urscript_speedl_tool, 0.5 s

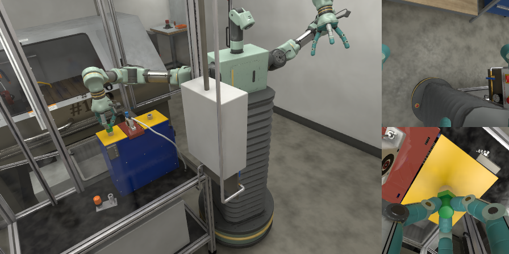R -446 607 1029, 0 100 0, -78 1 -63, 13, tips 0 -14 146, 13 8 145, -12 7 145. L 605 384 1196, 3 81 -58, -36 -53 -77, 142, tips 0 82 147, 71 -41 147, -71 -41 147. Base. Camera 1001, -5 53 84, 100 9 0

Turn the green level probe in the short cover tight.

speedl(in_tool([-0.001, 0.001, -0.002, 0.00, 0.00, -0.16]), a=5) # right
rq_move(234) # right
set_thumb([0.000, -0.044, 0.023]) # right
set_index([0.050, 0.029, 0.036]) # right
set_middle([-0.047, 0.030, 0.035]) # right
speedl(in_tool([0.000, 0.000, 0.000, 0.00, 0.00, 0.00]), a=5) # left
rq_move(0) # left
set_thumb([0.000, 0.000, 0.000]) # left
set_index([0.000, 0.000, 0.000]) # left
set_middle([0.000, 0.000, 0.000]) # left
set_base([0.000, 0.000, 0.000])
